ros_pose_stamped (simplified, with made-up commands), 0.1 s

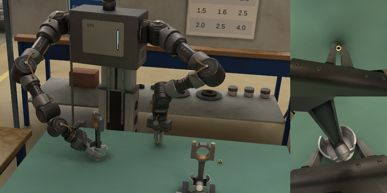R 452 98 33, -35 74 -57, 90 43 0, 80. L 267 335 22, 0 0 -100, -19 -98 0, 13. Camera 1977 725 969, -89 -24 -38, -28 96 4
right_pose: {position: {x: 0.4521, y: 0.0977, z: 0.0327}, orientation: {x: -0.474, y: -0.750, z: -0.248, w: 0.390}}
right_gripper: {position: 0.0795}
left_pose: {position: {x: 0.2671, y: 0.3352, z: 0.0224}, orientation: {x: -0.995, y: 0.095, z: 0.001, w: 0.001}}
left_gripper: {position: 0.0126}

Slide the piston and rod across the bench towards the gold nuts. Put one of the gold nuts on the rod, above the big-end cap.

right_pose: {position: {x: 0.4519, y: 0.0973, z: 0.0331}, orientation: {x: -0.474, y: -0.750, z: -0.248, w: 0.391}}
right_gripper: {position: 0.0662}
left_pose: {position: {x: 0.2732, y: 0.3293, z: 0.0390}, orientation: {x: -0.998, y: 0.056, z: 0.001, w: 0.001}}
left_gripper: {position: 0.0000}
